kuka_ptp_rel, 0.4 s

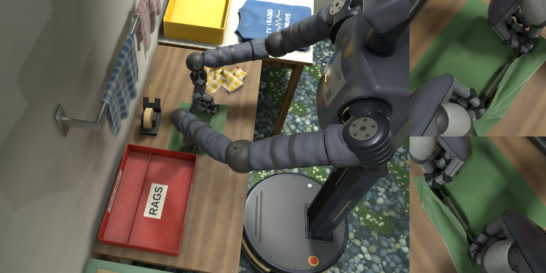R joints 29 23 -32 67 53 -93 2, 445 -197 822, -76 5 -65, 61 38 -69, 0, tips 14 47 122, 20 54 125, 4 52 124, -12 48 122, -28 50 109. L joints 58 -1 -90 42 89 -69 17, 456 -48 824, -76 5 -65, -56 46 69, 0, tips 14 -60 115, 23 -48 123, 3 -59 125, -12 -51 122, -28 -53 110. Torso joints 825. Base. Camera 427 765 2099, 3 -54 -84, -99 -10 3

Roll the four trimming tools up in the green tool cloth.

R: PTP_REL {A1 4.04, A2 -2.67, A3 -0.66, A4 -8.84, A5 0.71, A6 -1.23, A7 -2.71}
R: GRIP(0.1)
L: PTP_REL {A1 -0.21, A2 -8.56, A3 2.46, A4 -19.19, A5 3.34, A6 -4.21, A7 -10.86}
